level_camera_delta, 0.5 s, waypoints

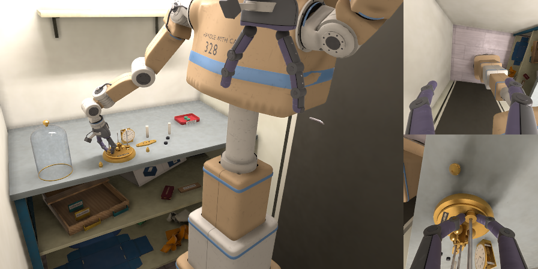R -399 668 1217, 16 96 25, -85 0 53, 17, tips 0 -17 146, 0 16 146. L 96 138 465, 0 100 0, -65 0 76, 126, tips 0 75 146, 0 -74 147. Base. Camera 1507, 2 43 90, 100 -4 0

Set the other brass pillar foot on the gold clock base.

R500501500500500500514t500493500i500507500 L500500500 B500500500
